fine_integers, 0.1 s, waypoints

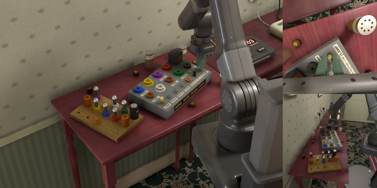R 519 -51 877, 0 0 -100, -99 -12 0, 13. Camera -954 607 2025, 75 -20 -63, -28 -96 -3
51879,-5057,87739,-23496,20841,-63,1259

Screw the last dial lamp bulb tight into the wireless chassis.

51917,-5038,87767,-15128,27536,-52,682
